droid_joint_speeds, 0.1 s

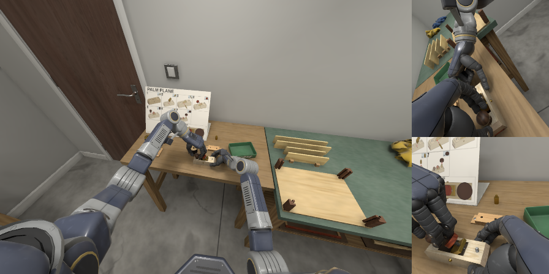R joints -31 21 23 81 21 -54 20, 570 22 23, 6 67 -74, 100 -8 1, 32, tips 15 23 124, 24 70 126, 6 70 125, -10 43 56, -22 42 51. L joints 17 57 -38 50 69 -93 -79, 572 108 61, 0 0 -100, 9 100 0, 28, tips 15 -25 125, 24 -67 125, 6 -68 125, -9 -40 59, -21 -40 54. Torso joints 619. Base. Head 6 43. Camera 116 9 625, 72 8 -68, 11 -99 0

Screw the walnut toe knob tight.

[0.00, 0.00, 0.00, 0.00, 0.00, 0.00, 0.00, 0.82, 0.000, 0.000, 0.000, 0.000, 0.000, 0.000, 0.000, 0.000, 0.000, 0.000, 0.000, 0.000, 0.000, 0.000, 0.000, 0.31, -0.72, 0.00, 1.28, -1.04, 0.69, 2.17, 0.69, 0.000, 0.000, 0.000, 0.000, 0.000, 0.000, 0.000, 0.000, 0.000, 0.000, 0.000, 0.000, 0.000, 0.000, 0.000, 0.000, 0.000, 0.000, 0.00, 0.00, 0.00]
